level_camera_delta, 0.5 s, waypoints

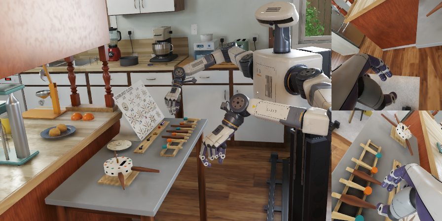R 5 644 2007, -3 100 2, -46 0 -89, 33, tips 15 23 125, 24 70 126, 6 71 126, -10 40 66, -22 39 59. L 128 575 1181, 0 100 0, 95 0 30, 32, tips 15 -24 124, 24 -70 125, 6 -70 125, -10 -40 66, -21 -39 59. Base. Camera 1593, -2 30 95, 100 8 0

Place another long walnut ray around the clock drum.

R561557578498479496501t500500500i500500500m500500500r500500500l501500499 L500500500500500500501t500500500i500501500m500501500r500500500l499500500 B500500500
